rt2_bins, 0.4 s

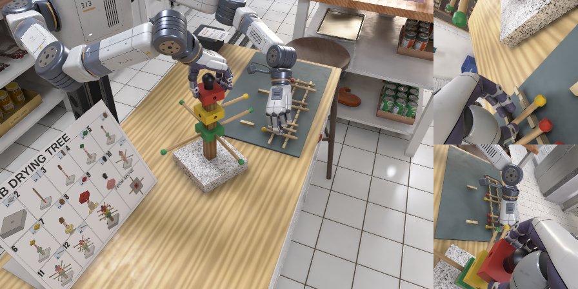R 664 -48 289, 0 0 -100, 17 98 0, 52, tips 15 13 124, 21 82 125, 4 78 125, -12 79 121, -28 87 110. L 751 190 50, 30 11 -95, -34 94 0, 14, tips 15 -32 124, 24 -61 125, 6 -61 126, -10 -40 66, -22 -39 60. Base. Camera 1229 -622 882, -48 52 -70, 73 68 1

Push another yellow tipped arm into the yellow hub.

0 128 128 128 128 128 128 154 128 128 128 128 128 128 128 128 128 128 128 128 128 128 128 129 128 115 128 128 128 216 128 128 128 128 128 128 128 128 128 128 128 128 128 128 128 128 128 128
